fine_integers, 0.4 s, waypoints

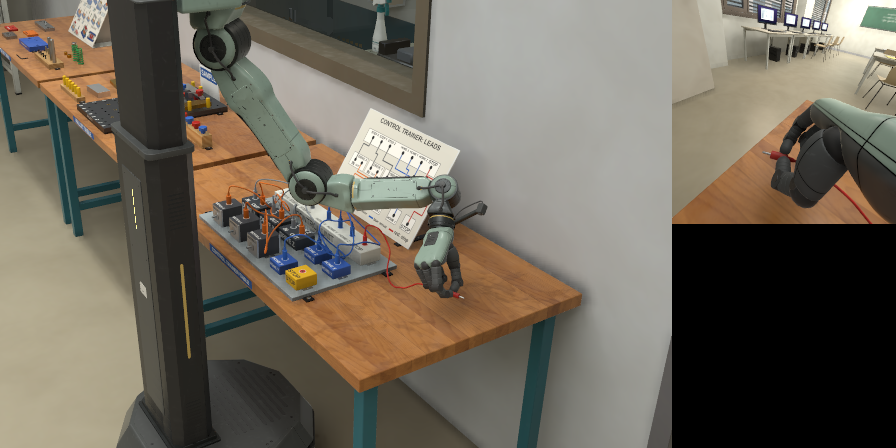R 372 -568 64, 8 -44 -89, -95 -29 6, 0, tips 23 42 129, 26 66 131, 8 54 76, -13 51 67. Base. Camera -766 -1839 1078, 48 76 -44, 84 -54 1
37211,-56776,6375,22491,-16361,4791,0,2271,4177,12869,2596,6566,13147,812,5410,7601,-1337,5133,6711,0,0,0

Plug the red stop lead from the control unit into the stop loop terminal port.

38020,-55660,8023,25606,-14051,4718,0,2426,4956,12540,2680,5779,12713,813,5413,7593,-1332,5060,6771,9,0,0
